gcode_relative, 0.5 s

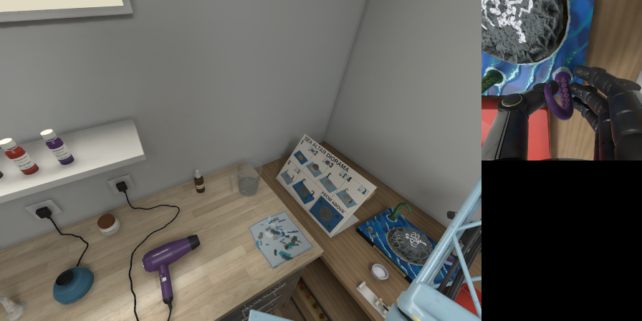R 575 -498 89, 2 -2 -100, 64 -77 2, 14, tips 0 -16 176, 30 27 178, 0 21 177, -30 27 178. Base. Camera 22 222 897, 73 17 -66, 23 -97 0

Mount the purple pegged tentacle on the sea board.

G91 G1 X-0.1 Y0.0 Z-8.3 A0.0 B0.0 C0.0 S0.4
